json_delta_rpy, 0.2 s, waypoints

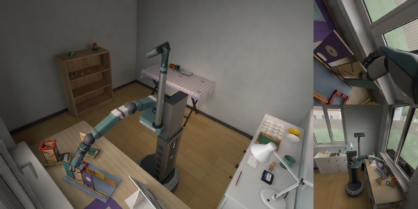R 148 794 205, 28 8 -96, -26 97 1, 24, tips 15 27 125, 22 66 125, 4 66 125. Base. Camera -683 1051 1284, 49 -66 -56, -77 -64 8

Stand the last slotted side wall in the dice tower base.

{"arm": {"position": {"x": -0.1, "y": 1.0, "z": -12.3}, "rotation": {"roll": 0.1, "pitch": -0.1, "yaw": -0.1}, "thumb": {"thumb_x": 0.2, "thumb_y": 0.1, "thumb_z": 0.0}, "middle": {"middle_x": 0.0, "middle_y": -0.1, "middle_z": 0.0}}}
